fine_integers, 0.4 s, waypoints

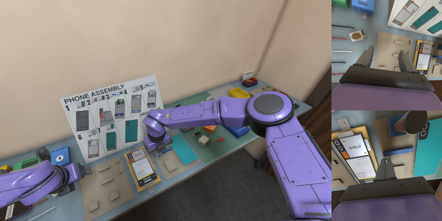R 524 -72 841, 1 0 -100, 27 -96 0, 4. L 456 224 909, 49 -3 -87, 22 -96 15, 70. Base. Camera 132 -19 1449, 73 -17 -66, -22 -97 0
52402,-7243,84063,-31106,-4260,-88,367,45573,22411,90911,29301,3839,7538,6952,0,0,0

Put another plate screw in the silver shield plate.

54486,-131,84685,-31112,-4270,-75,565,45566,22429,90908,29283,3851,7513,6952,2,0,0
